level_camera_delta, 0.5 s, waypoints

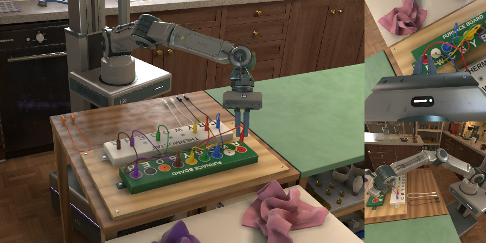R 210 681 1165, 2 82 -57, -100 0 -3, 10. Base. Camera 770, 2 49 87, 100 -5 0

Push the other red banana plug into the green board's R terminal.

R502510501500500500490 B500500500
